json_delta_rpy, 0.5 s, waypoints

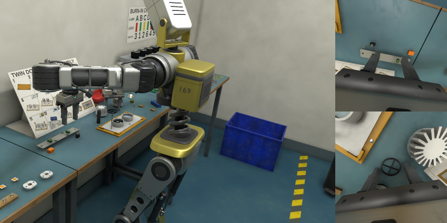R 437 -230 16, 0 0 -100, 64 77 0, 62. L 380 186 122, 1 0 -100, 2 100 0, 54. Base. Camera -421 1150 713, 33 -86 -38, -90 -41 13

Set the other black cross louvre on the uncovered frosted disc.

{"right": {"position": {"x": -0.2, "y": -0.2, "z": -1.3}, "rotation": {"roll": 0.5, "pitch": 0.0, "yaw": 0.0}, "grip": 0.20}, "left": {"position": {"x": 0.3, "y": 0.2, "z": -0.2}}, "base": {"forward": -0.1, "left": 0.1, "turn_left": 0.0}}
